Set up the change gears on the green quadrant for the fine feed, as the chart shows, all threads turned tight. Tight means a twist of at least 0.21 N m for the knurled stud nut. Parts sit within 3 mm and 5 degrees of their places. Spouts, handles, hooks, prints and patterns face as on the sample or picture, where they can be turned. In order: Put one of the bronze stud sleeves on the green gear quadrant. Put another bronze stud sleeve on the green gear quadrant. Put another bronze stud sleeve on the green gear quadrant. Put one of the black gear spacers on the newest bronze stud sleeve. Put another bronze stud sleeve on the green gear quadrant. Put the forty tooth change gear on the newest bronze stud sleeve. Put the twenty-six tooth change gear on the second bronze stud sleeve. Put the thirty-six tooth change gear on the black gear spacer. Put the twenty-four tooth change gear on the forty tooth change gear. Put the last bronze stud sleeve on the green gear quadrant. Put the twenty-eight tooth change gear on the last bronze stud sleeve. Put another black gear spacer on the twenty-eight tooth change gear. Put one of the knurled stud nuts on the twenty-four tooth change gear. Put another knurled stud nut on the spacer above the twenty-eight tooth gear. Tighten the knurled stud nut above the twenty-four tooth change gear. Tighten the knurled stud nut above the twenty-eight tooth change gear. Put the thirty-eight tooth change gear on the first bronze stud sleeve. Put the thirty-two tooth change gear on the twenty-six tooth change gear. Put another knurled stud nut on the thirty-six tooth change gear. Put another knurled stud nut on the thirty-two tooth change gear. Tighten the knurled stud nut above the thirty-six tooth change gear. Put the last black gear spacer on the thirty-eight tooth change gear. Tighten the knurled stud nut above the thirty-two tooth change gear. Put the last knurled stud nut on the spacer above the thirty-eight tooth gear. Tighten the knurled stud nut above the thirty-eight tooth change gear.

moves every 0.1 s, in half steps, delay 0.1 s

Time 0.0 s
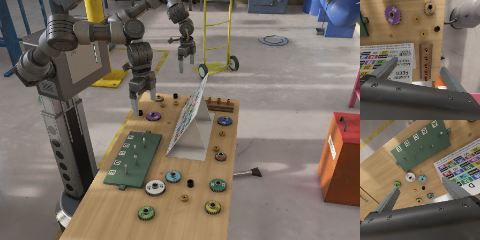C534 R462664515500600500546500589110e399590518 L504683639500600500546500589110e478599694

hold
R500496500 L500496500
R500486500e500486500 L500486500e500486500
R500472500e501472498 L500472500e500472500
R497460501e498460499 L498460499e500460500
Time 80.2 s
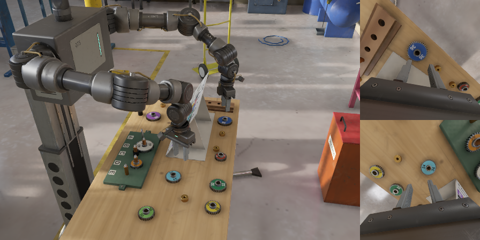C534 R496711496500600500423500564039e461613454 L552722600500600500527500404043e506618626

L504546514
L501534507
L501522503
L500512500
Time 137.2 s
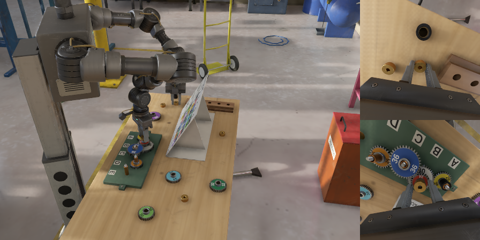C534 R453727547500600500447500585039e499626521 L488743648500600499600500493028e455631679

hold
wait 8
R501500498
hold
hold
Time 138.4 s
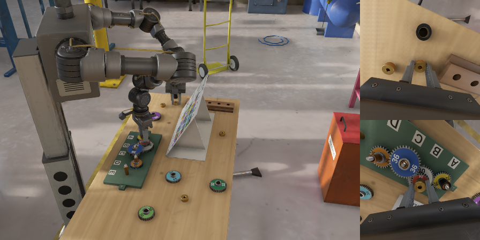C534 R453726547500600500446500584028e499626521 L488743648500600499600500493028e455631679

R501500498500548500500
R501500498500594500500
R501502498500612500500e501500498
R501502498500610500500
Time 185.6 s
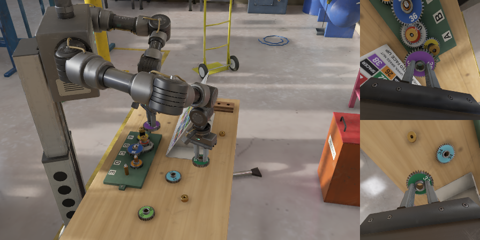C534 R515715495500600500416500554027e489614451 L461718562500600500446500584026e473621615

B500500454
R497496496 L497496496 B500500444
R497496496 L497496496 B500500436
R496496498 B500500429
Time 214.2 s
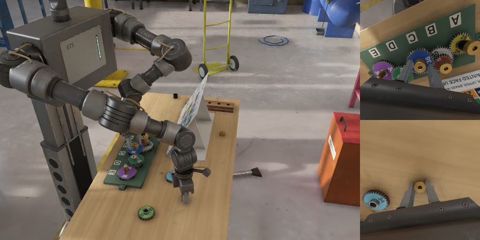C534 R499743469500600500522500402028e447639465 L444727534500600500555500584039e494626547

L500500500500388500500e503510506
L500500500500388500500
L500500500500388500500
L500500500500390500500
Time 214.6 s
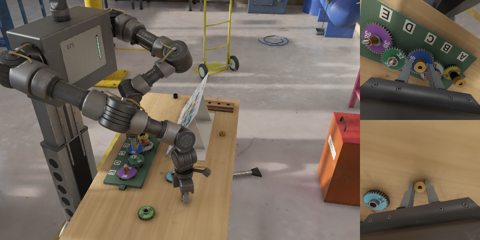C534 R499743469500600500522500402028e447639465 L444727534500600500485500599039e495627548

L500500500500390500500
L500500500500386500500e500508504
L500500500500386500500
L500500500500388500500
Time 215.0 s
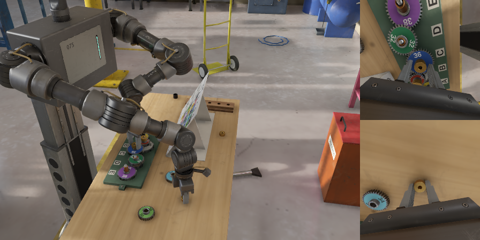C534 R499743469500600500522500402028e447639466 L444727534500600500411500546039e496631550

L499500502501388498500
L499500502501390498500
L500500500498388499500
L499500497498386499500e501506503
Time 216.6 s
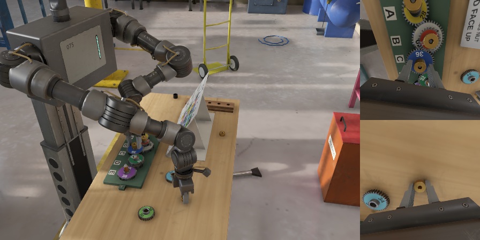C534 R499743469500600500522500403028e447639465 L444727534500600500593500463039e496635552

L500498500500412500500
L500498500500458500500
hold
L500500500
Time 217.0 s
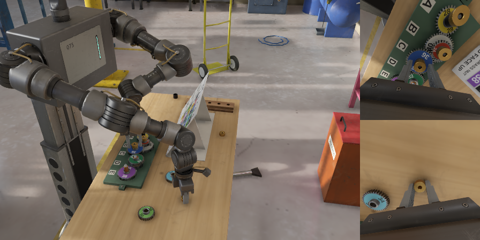C534 R499743469500600500522500403028e447639465 L444727534500600500597500523039e496633551

hold
L500500500500500500461
hold
hold
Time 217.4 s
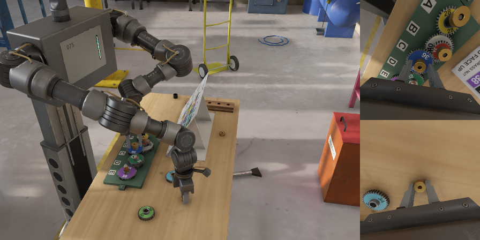C534 R499743469500600500522500402028e447639465 L444727534500600500597500523039e496633551

hold
hold
hold
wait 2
L500500500500546500500e498490495
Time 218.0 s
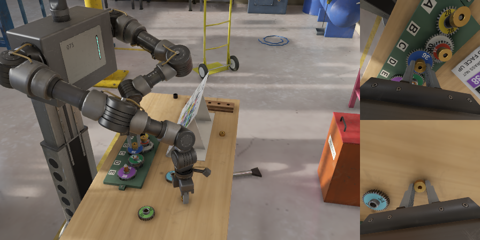C534 R499743469500600500522500403028e447639465 L444727534500600500597500523027e496633551

L500500500500594500500
L500500500500612500500
L500500500500610500500e496488491
L500500500500612500500
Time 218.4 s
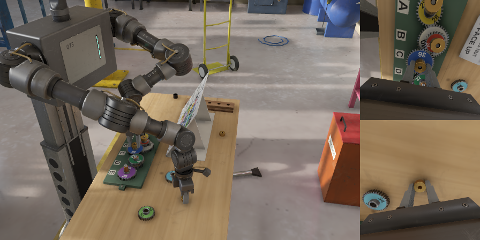C534 R499743469500600500522500403028e447639465 L444727534500600500591500459027e495630550

L500500500500614500500e496486491
L500500500500612500500
L500500500500612500500e496484491
L500500500500612500500
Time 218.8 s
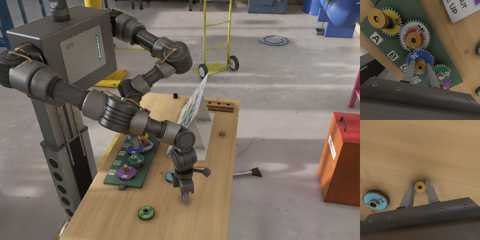C534 R499743469500600500522500402028e447639466 L444727534500600500541500409027e495628548

L500500500500612500500e500500500
L500500500500612500500e503510506
L501500498500612500500
L501500498500614500500
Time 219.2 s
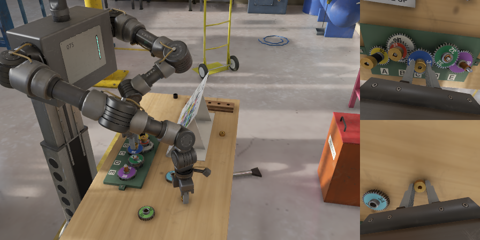C534 R499743470500600500522500403028e447639465 L444727534500600500460500408027e495628548

L501500498500612500500
L501500498500612500500e502508505
L501500498500612500500
L501500498500612500500
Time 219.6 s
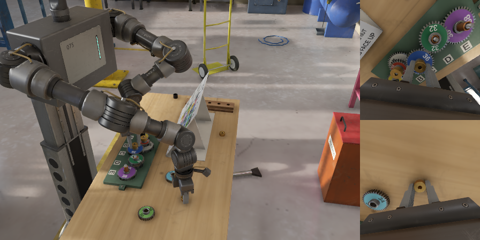C534 R499743470500600500522500403028e447639465 L444727534500600500405500469027e495627548

L501500498500612500500
L501500498500612500500
L500500500500612500500e502508505
L500500500500612500500
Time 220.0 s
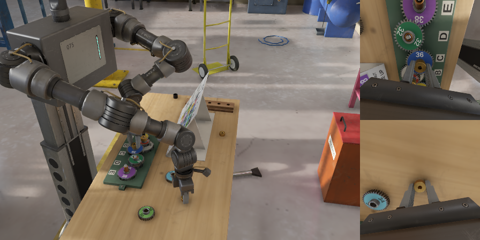C534 R499743470500600500522500403028e447639465 L444727534500600500413500550027e495626547

L500500500500612500500
L500500500500612500500
L500500500500612500500e497496496
L500500500500614500500e502516508
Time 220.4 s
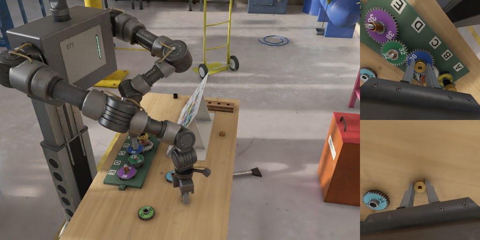C534 R499743469500600500522500403028e447639466 L444727534500600500478500597027e495626547

L500500500500616500500
L500500500500616500500
L503500499500608500500
L500500500500568500500
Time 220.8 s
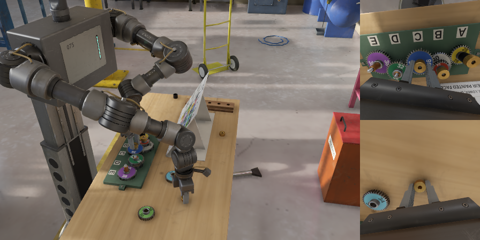C534 R499743470500600500522500402028e447639465 L444727534500600500558500582028e495627548

hold
hold
hold
L499500502500502500513
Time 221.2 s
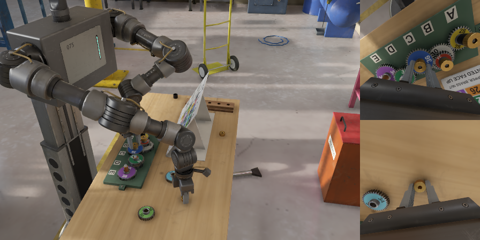C534 R499743469500600500522500402028e447639465 L444727534500600500579500562028e495626547

hold
hold
hold
L500500500
hold
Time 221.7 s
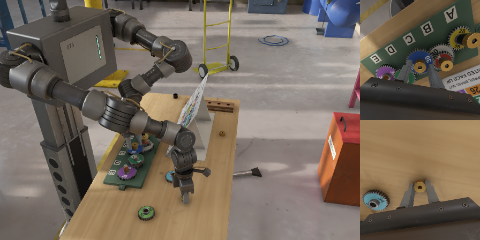C534 R499743469500600500522500402028e447639465 L444727534500600500579500561041e495627547

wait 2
R491480509500488500500 L501478503500484500503
R477460522500470500500 L505456507500470500500
R456450540501446498500 L518460530500470500500
R436452556500422500500 L533476556500474500500
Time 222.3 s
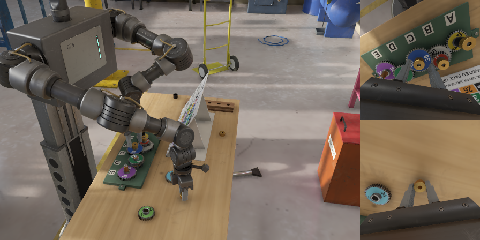C534 R497739472500600500532500405028e447634460 L444723535500600500572500569044e495623548

R430456562500408500500 L548488580500480500500
R433462566499402502500 L557494597500484500500e556488589
R435466563501400503500 L559498602500472500500e557508614
R437470559501400503500e506462506 L556500598500458500500e559522640
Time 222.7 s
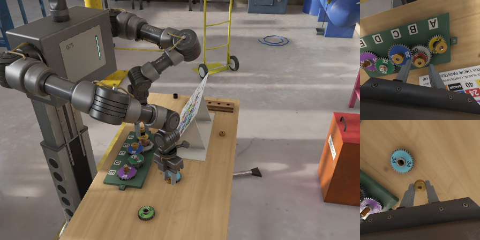C534 R483729484501600500583499444028e446621453 L454719550500600500560500580044e506620562

R437470557500398500500e506470510 L555502600500448500500e547516653
R437468557500398500500e507476513 L553502599500444500500e530518668
R435466558499400502500e508480515 L550502602500442500500e515514679
R435466558499402502500e510472524 L546504604500442500500e499502679
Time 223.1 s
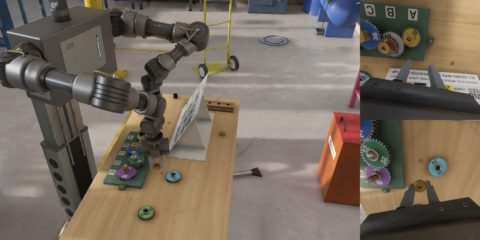C534 R469723496501600500599499517028e448614454 L466719572500600499527501596044e516624596

R436464556499406502500e513464534 L541506606501440498500e479508682
R434466555502412501500e514464542 L533508608501438498500e460508685
R441470550502428501500 L519510612500438500500
R450478541500446500500 L510512612500438500500
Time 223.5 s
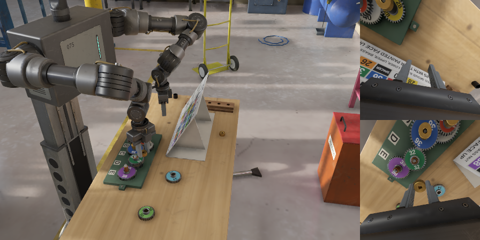C534 R455715509500600500564499576028e450607461 L475721595500600500483500598044e512625636

R463488530499464502500 L508514611500438500500e403494664
R474496518499478502500 L510514612500438500500
R486502509500490500500 L514514614500442500500
R496506503 L516514611500444500500
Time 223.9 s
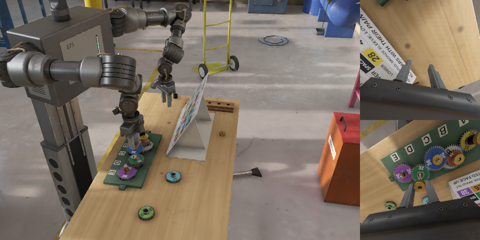C534 R447712516500600500538500593028e452604468 L477724622500600499436500576044e486621677

R500506500 L519516608501446498500
R501504498 L522516607501450498500
L523516605500454500500
L523516601500458500500
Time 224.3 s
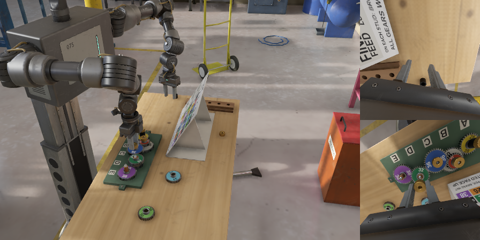C534 R447713516500600500537500593028e452605469 L481727643500600500413500549044e471616689

L522516589500464500500
L518514571500474500500
L513512552500482500500
L507512533500488500500
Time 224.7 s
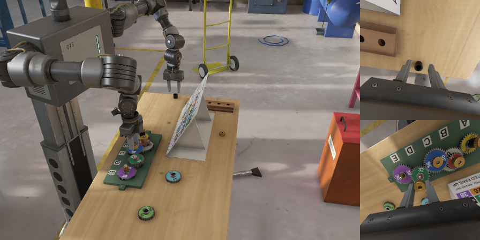C534 R447713516500600500537500593028e452605469 L486731662500600499403500525044e462613694

L505512516
L502512505
hold
L499502497
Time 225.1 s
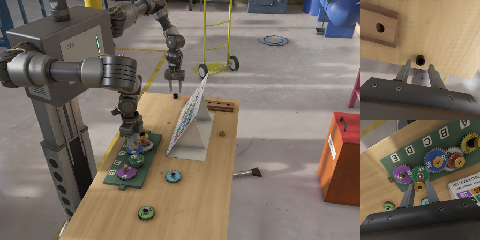C534 R447713516500600500537500593028e452605469 L487733667500600499402500519044e462613694

hold
hold
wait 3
L499498497
hold
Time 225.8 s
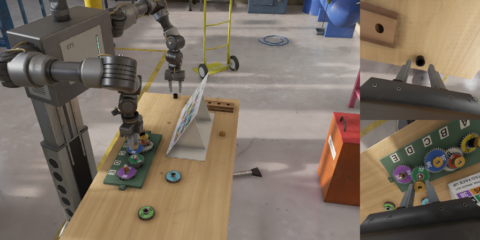C534 R447713516500600500537500593028e452605469 L487734667500600499402500520044e462613694

hold
L500500500
hold
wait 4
R499534502500484500500 L498516504
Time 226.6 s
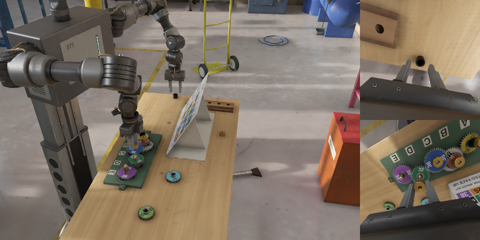C534 R447713516500600500537500593028e452605469 L487734667500600499402500520044e462613694

R501566503500470500500 L497532505
R501562503500476500500 L500534504502500501500
R502538501e498540495 L502524501
R498520499e495534488 L500514500
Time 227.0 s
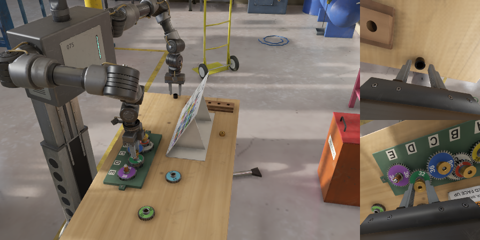C534 R447724517500600500523500597028e453614470 L487740668500600500402500520044e466615692

R498510499e495526488
R500504500
hold
hold
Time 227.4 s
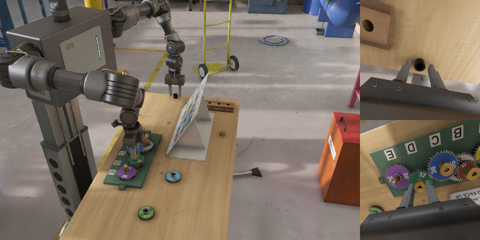C534 R447726516500600500523500597028e452619468 L486741668500600500402500520044e468616691

hold
R500502500500546500500 L500498500500500500460
R500502500500594500500 L498498499500500500460
R500502500500612500500 L498500499500500500460
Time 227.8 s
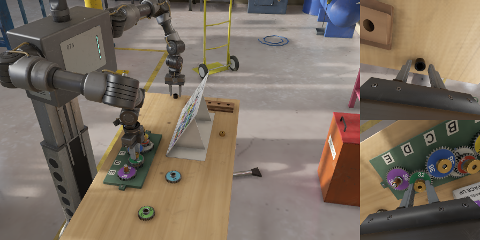C534 R447726516500600500545500590028e452620468 L487740668500600500402500520044e467616691

R500502500500612500500
R500502500500612500500 L500500500500500500471
R500502500500612500500
R500502500500614500500
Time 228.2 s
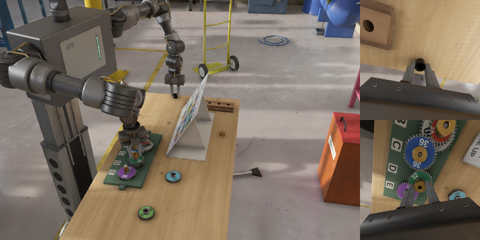C534 R447726516500600500598500518028e450626464 L486740668500600500402500520026e467616691

R500502500500614500500
R500502500500614500500e493518492
R500502500500612500500
R500502500500614500500
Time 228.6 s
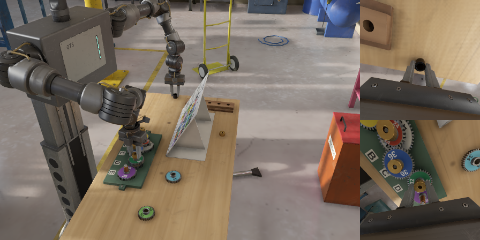C534 R446726516500600500585500447028e449630462 L486740668500600500402500520026e468616691

R500502500500612500500e495514493
R500502500500612500500e502496501
R502502501500612500500
R502502501500612500500e497510494
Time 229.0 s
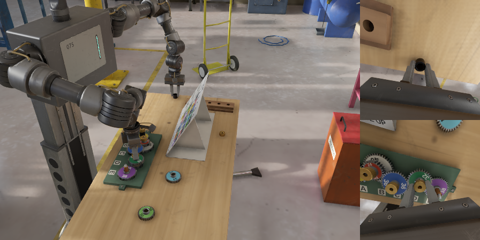C534 R446726516500600500517500401028e448632462 L486740668500600500402500520026e468616691

R502502501500612500500e502496501
R502502501500612500500e504492502
R500502500500612500500
R500502500500612500500e500500500
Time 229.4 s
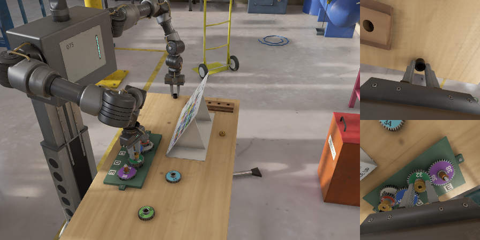C534 R446726517500600500439500421028e448632462 L486740668500600500402500520026e468616691

R500502500500614500500e502494501
R500502500500612500500
R500502500500610500500e499502497 L500500500
R500502500500612500500e504492502
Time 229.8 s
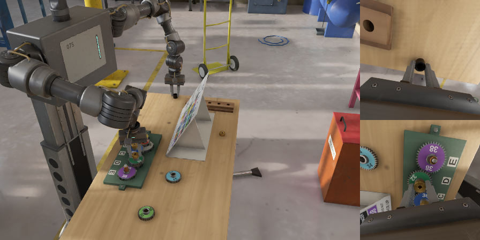C534 R447726517500600500400500493028e448632462 L486740668500600500402500520026e468616691

R500502500500614500500
R500502500500612500500e496512495
R500502500500614500500e502496501
R500502500500612500500
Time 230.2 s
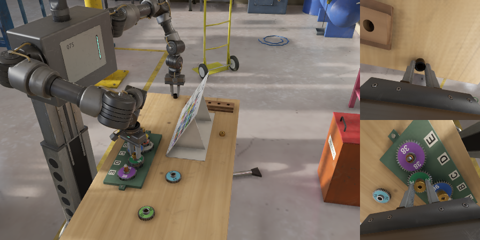C534 R447727517500600500428500570028e448633461 L487740668500600500402500520026e468616691

R500502500500604500500e496512495
R500502500500566500500
R500502500500524500500
hold
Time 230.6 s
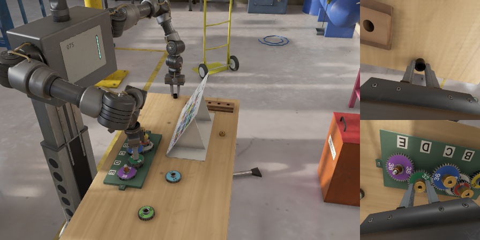C534 R447727517500600500481500598028e447633461 L487740668500600500402500520026e468616691

hold
R500502500500500500511
hold
hold
hold
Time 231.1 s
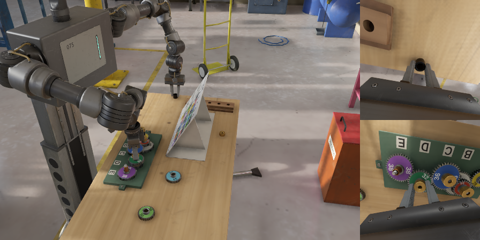C534 R447727517500600500481500598033e447633461 L487740668500600500402500520026e468616691

hold
hold
R500498500500474500500
R500500500500430500500
R498500499500400500500e508478506
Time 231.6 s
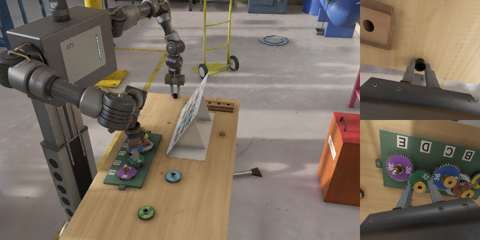C534 R447727517500600500474500597039e448633461 L487740668500600500402500520026e468616691

R498500499500388500500
R500498500500388500500
R500500500500390500500
R500500500500388500500e508478511
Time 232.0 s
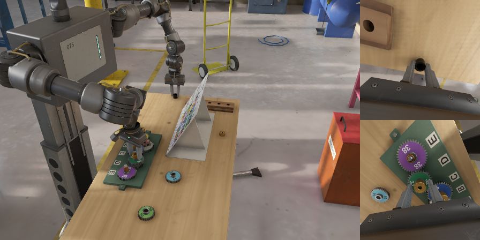C534 R447727517500600500413500550039e449629463 L487740668500600500402500520026e468616691

R498500499500388500500
R500498500500388500500e508476511
R500500500500390500500
R501500498500390500500
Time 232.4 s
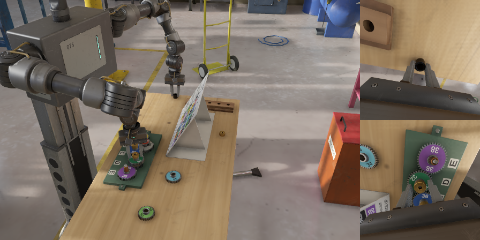C534 R447727517500600500408500460039e451624466 L487740668500600500402500520026e468616691

R500500500500388500500e500498496
R498498499500390500500
R498500499500388500500e502494501
R500500500500388500500e499504497
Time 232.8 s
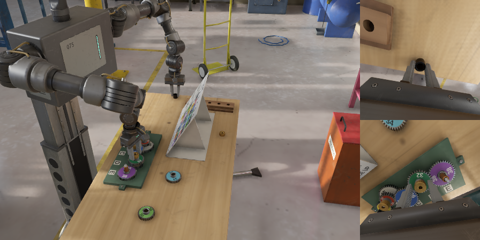C534 R447727516500600500458500409039e451623466 L487740668500600500402500520026e468616691

R500500500500388500500
R500500500500390500500e498504495
R500498500500388500500
R499500497500390500500
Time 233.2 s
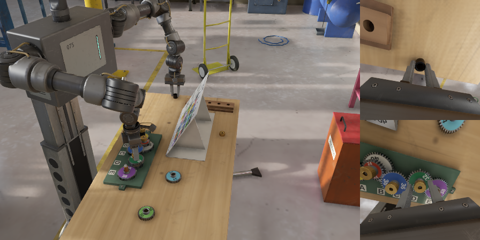C534 R447727517500600500540500408039e451623466 L487740668500600500402500520026e468616691

R498500499500388500500e499502497
R500500500502388501500
R500500500502388501500
R500500500501388498500e498504495
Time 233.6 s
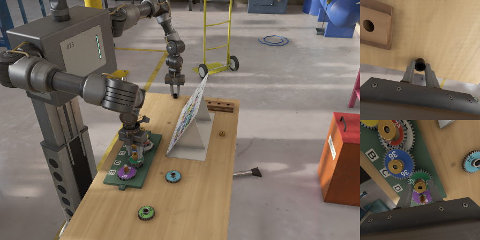C534 R447727516500600500594500467039e451623466 L487740668500600500402500520026e468616691

R500498500501390498500
R498500499500388500500
R500500500500386500500e499504502
R500500500500390500500e497510494
